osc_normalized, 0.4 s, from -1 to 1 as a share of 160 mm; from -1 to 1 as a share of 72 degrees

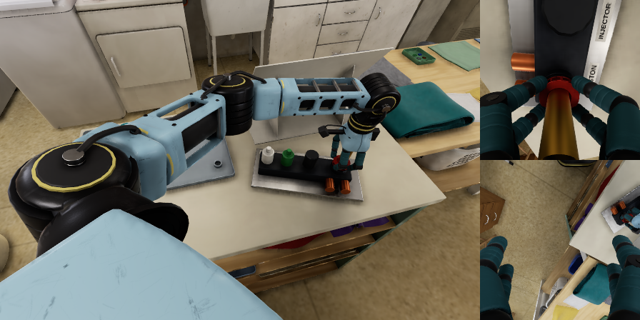R 541 -180 488, 0 0 -100, 0 100 0, 112, tips 19 -66 131, 19 66 131, -19 66 131, -19 -66 131. L 587 144 84, 3 -2 -100, 75 67 1, 25, tips 19 20 130, 19 -21 130, -19 -22 130, -19 21 130. Base. Head 46 52. Camera 107 54 597, 42 44 -79, 72 -69 0

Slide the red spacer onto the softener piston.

[0.002, 0.000, -0.001, 0.000, 0.000, 0.000, -1.00, 0.000, 0.000, 0.000, 0.000, 0.000, 0.000, 0.000, 0.000, 0.000, 0.000, 0.000, 0.000, -0.002, -0.002, -0.006, 0.000, 0.000, 0.000, 0.19, 0.001, 0.054, 0.008, 0.000, -0.052, 0.008, 0.000, -0.046, 0.008, 0.000, 0.044, 0.008, 0.000, 0.000, 0.000, 0.000, 0.000]
